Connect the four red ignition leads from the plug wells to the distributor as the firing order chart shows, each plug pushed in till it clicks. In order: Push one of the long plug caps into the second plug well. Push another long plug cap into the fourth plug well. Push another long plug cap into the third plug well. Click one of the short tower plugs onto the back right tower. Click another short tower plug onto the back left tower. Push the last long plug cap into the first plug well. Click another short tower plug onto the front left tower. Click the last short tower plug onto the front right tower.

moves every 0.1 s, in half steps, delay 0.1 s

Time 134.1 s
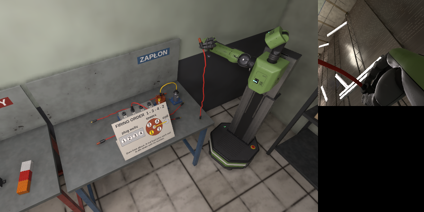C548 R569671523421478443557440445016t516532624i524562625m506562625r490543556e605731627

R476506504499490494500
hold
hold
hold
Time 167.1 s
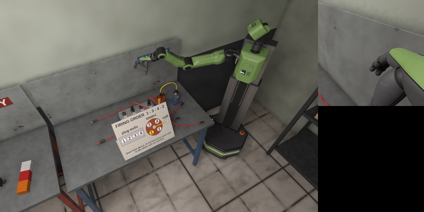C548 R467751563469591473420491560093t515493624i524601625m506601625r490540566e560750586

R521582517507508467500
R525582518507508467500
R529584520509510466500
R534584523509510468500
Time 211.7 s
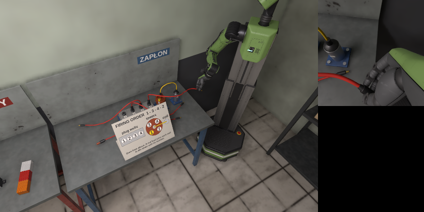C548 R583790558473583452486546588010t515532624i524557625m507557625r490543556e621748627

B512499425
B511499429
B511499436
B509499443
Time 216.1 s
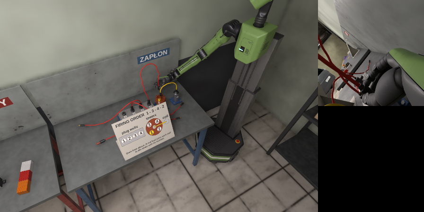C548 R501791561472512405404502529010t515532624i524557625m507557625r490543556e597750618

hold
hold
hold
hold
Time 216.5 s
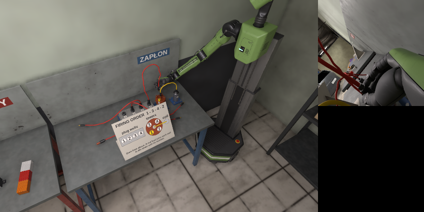C548 R501792560472510405404499528010t515532624i524557625m507557625r490543556e596750615

hold
hold
R498500501
hold
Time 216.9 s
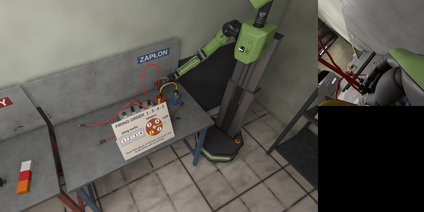C548 R501792561472510405404499528010t515532624i524557625m507557625r490543556e596750615

R500498500
hold
hold
hold
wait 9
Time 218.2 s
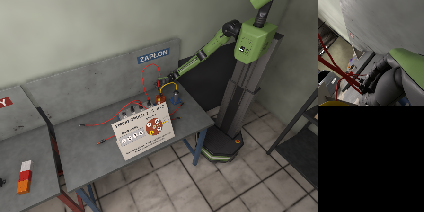C548 R501791561472510405404499528010t515532624i524557625m507557625r490543556e596750616

hold
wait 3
Rt503519494i497491497m499490495
hold
hold
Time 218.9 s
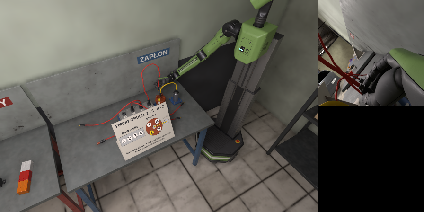C548 R501791561472510405404499528010t515532624i524557625m507557625r490543556e596750616

hold
hold
hold
hold
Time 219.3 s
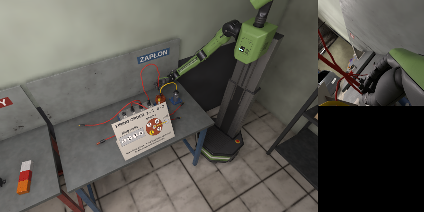C548 R501791561472510405404499528010t515532624i523558625m507557625r490543556e596750616

hold
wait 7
Rt501518494m499491495
hold
hold
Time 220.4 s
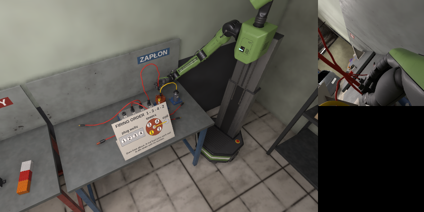C548 R501791561472510405404499528010t515532624i523558625m506557625r490543556e596750616

hold
R511504495501498502500
R523508487502496504500
R526512485502496504500
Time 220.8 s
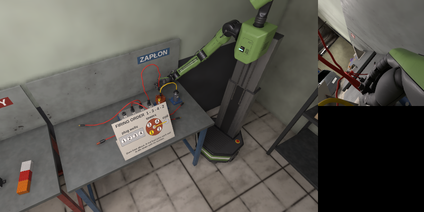C548 R502792560473510404404498527010t515532624i523557625m506557625r490543556e597750616

R525512488502496504500
R518514491504498503500
R508512494
R503508496
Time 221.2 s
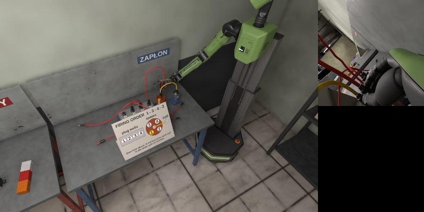C548 R507795557474511404403495526010t515532624i523557625m506557625r490543556e599752614

R502502499
hold
hold
hold
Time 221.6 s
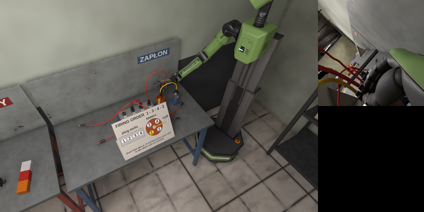C548 R507796557474511404403495526010t514532624i523557625m506557625r490543556e600752614

hold
R498502501496500497500
R497506504492502497500
R498510501
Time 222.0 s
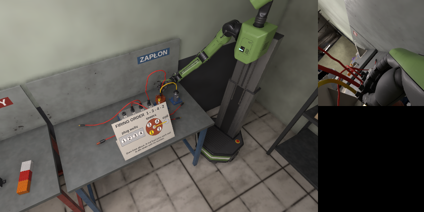C548 R507796558474509404404497526010t514532624i523557625m506557625r490543556e599752613

R500510500499502498500
R500512500501502497500
R502514499
R500500500500500500500
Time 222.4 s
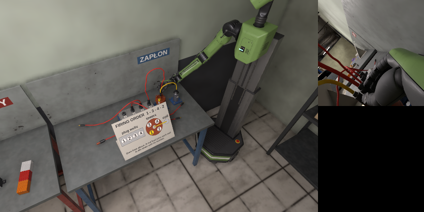C548 R507797558473508404404498527010t516532624i523557625m506557625r490543556e598752611

hold
hold
hold
hold
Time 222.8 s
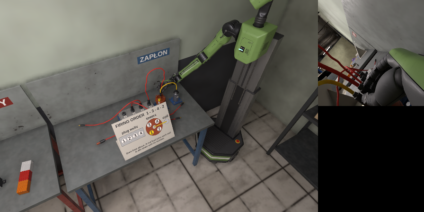C548 R507797558473508404404498527010t516532624i523557625m506557625r490543556e598752612

Rt500518494i499492497
hold
hold
hold
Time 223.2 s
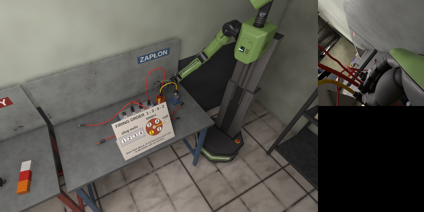C548 R507797558473508404404498527010t515532624i523557625m506557625r490543556e598752612

R499496503
R495492504497500499500
R489490505
R484492503500502500500
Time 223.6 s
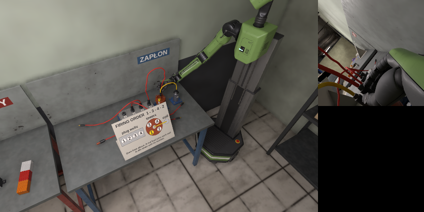C548 R506796558473507404404499527010t515532624i523557625m506557625r490543556e598752612

R482494504502504499500
R484496503501504497500
R487498502
R492498502
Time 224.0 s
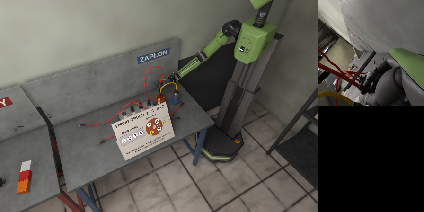C548 R502795559471508404404499529010t515532624i523557625m506557625r490543556e596751612

R496498500
Rt500518493m500491496
hold
R500500500
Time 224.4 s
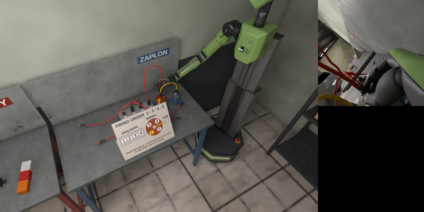C548 R501795559471508405404499529010t514533624i523557625m507558625r490543556e596751612

hold
hold
R499500498
hold
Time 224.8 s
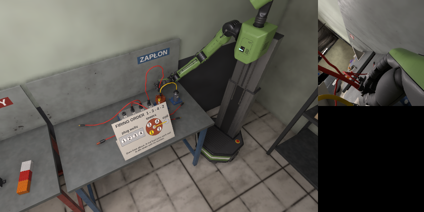C548 R501795559471508405404499529010t514533624i523557625m507558625r490543556e596751612

hold
hold
hold
hold
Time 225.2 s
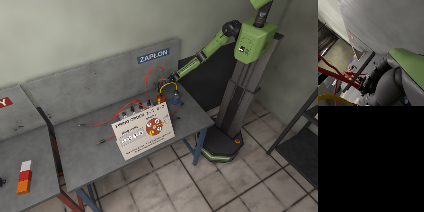C548 R501795559471508405404499529010t513533624i523557625m507558625r490543556e595751611

Rt502517495m498489495
hold
hold
hold
hold
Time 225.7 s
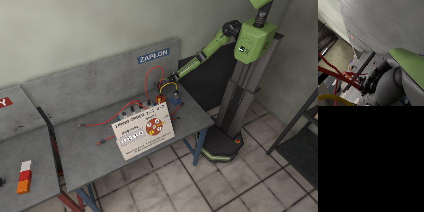C548 R501795559471508405404499529010t513533624i523557625m506558625r490543556e595751611

hold
hold
Rt503518494
hold
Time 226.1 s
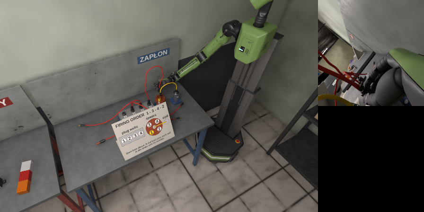C548 R501795559471508405404499529010t514533624i523557625m506558625r490543556e595751611

hold
R502500499501500497500
R507502497503500492500
R514502493503500488500
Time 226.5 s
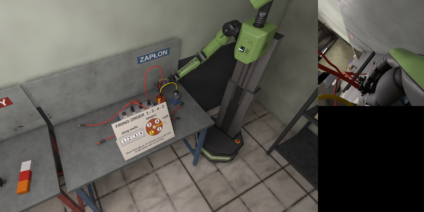C548 R501795559471508405404500529010t514533624i523557625m506558625r490543556e596751612

R521502492501502484500
R523500493501502484500
R520500495503502488500
R515502495503500492500
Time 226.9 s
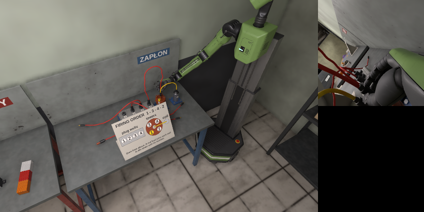C548 R506795558471514405405511530010t514533624i523557625m506558625r490543556e602752618

R508502498500500496500
R502500499
hold
hold
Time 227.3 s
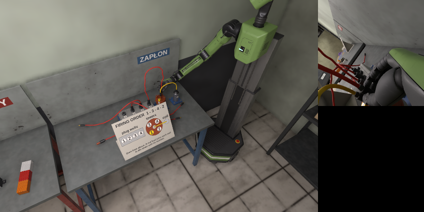C548 R507796557471515405406514531010t514532624i523557625m506558625r490543556e603752619

hold
hold
R500500500502498504500
R498502501503498507500
R497504499502498508500
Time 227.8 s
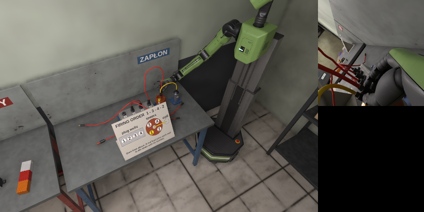C548 R507796557472515405405511530010t514532624i523557625m506558625r490543556e602752619

R497506499503498507500
R499508498
R502510499
R500510500499502498500
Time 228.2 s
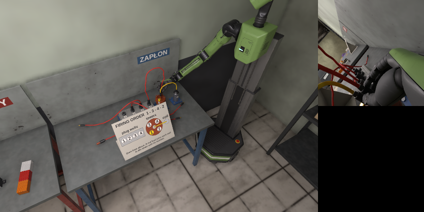C548 R507797557472516405405507529010t515532624i523557625m506558625r490543556e602752617

R500510500
R499508498
hold
R500500500
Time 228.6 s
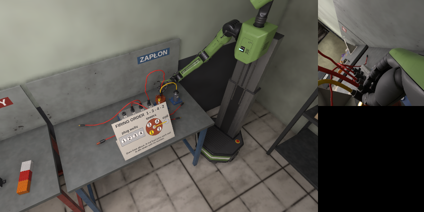C548 R507798557471515405405507530010t515532624i523557625m506558625r490543556e601752616

hold
hold
hold
hold
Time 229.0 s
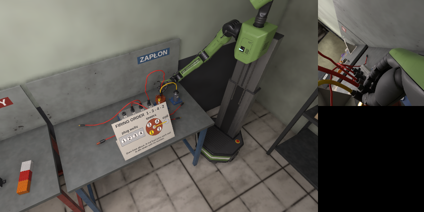C548 R507798557471515405405508530010t515532624i523557625m506557625r490543556e601752616

hold
hold
Rt501522492i499491497m499488494
R499504498t503533485i498485494m499483491r500500501
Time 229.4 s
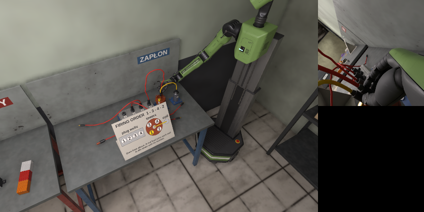C548 R507798557471515405405508530010t515532624i523557625m506557625r490543556e602752616

R501506497t504536482i497483492m499481489
R501508497t504537482i496482492m498480489
R502508499
R501510502t503536482r500500499
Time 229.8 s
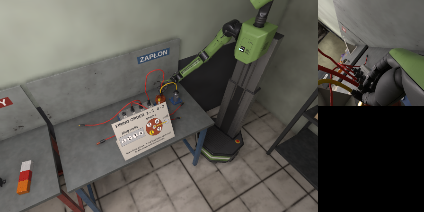C548 R507798557471515405405507530008t516533624i523557625m506557625r490543556e601752615

R498512501502502499500
R498510496
R500510496
R500512496
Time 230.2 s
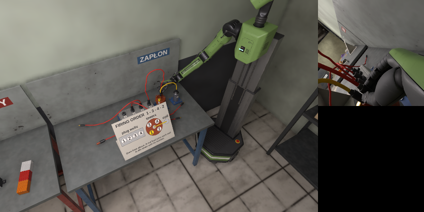C548 R507799557471515406405507530008t516533624i522557625m508557625r490543556e601753615

R503514496
R502514499
R500516500
R499518498
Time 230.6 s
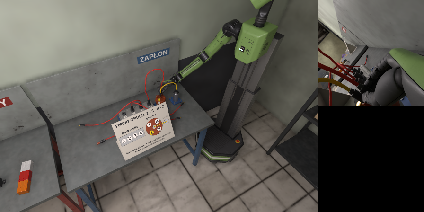C548 R507799557471515406405507530008t517533624i522557625m508557625r490543556e601753614

R498518496t500537482
R500520496503502496500
R503522496
Rt503537481i498481491m496482490
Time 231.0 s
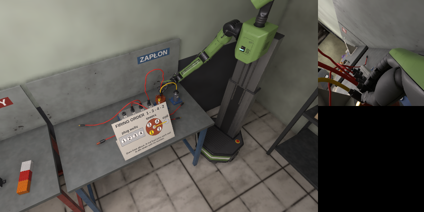C548 R507799557470515406405506531008t518533624i522557625m509557625r490543556e600753613

R502524499
R500526500
R499526498
R500524496502502495500
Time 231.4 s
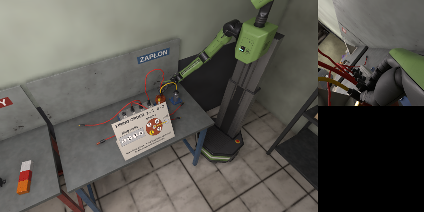C548 R507800558470515406405506531008t521533624i518556625m508556624r490543556e600753612

R501524493
R502526495
R503528496
R501528497
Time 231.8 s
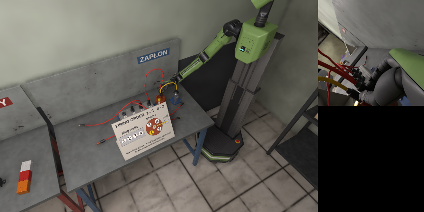C548 R507801558470515406405506531008t522533624i518556625m508556624r490543556e600753612

R500526496504502494500
R499528494
R501528493
R503528492502502495500
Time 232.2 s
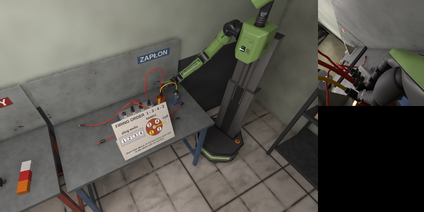C548 R507802558469515406405506532007t525532624i518555624m508554624r490543556e599753611

R504528494
R502530495
R500532496
hold
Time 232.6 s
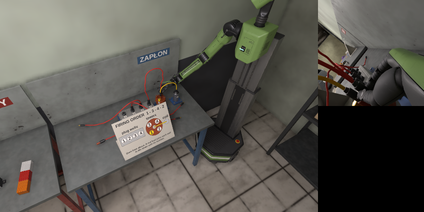C548 R507802558469514406405506532007t526532624i518555624m508554624r490543556e599753610

hold
hold
hold
hold
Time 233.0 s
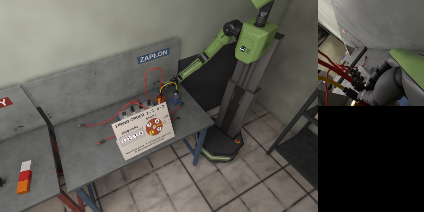C548 R507802558469514406405506532007t524532624i518554624m508554624r490543556e599753610

R500526496t498537482m497485492
R501520497t498519494i501492497m498493497
R501514497503500496500t499500500i500501500m499500500
R504510498499498498500t500499500i499502500m500501500
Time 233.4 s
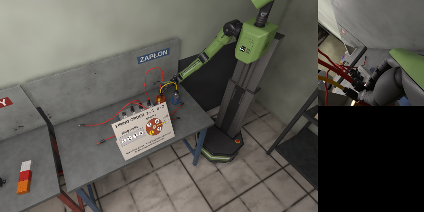C548 R507802558469514406405506532007t524532624i519554624m508554624r490543556e599753611

R504506498t499501500i499500500m501500500
R503496496t499501499i499501500m501500499
Rt499499499i499504500m501502499
Rt495497499i501508501m500508500r500498504
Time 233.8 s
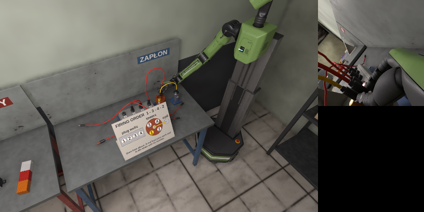C548 R507803558470514406405507531013t524528625i518555624m508557624r490543556e600753612

Rt493497500i501509501m500508501r500499505
Rt493499500i503508501r500499505
Ri502505501m499503501r500499506
R500496500499500503500t498502500i503503501r500499505
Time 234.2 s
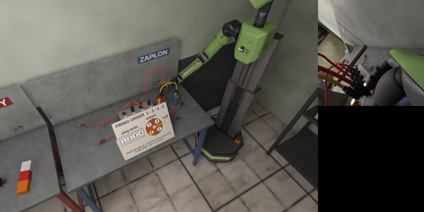C548 R507803558470514406405507531024t517526624i520564625m507566625r490541561e600753612

R500488500499498503500i503502500r500499504
R500482500499498503500t499501500i502501500r500500502
R500480500499498503500
R499478498499496503500r500500501
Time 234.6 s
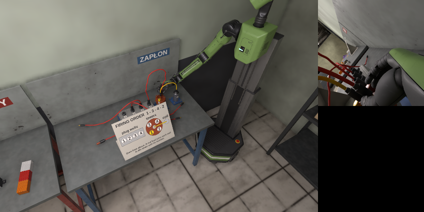C548 R507801558471513405405506530024t516527624i523566625m506566625r490540565e600753613

R501478497497496504500
R501478497
R501478497498498501500
R503480496498496501500
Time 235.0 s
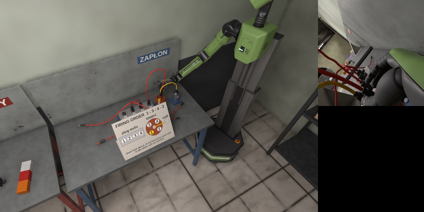C548 R507795558473511404404504527024t515527624i523566625m506566625r490540566e601752617

R503484496499496503500
R501488497499498503500
R501490497
R502494499
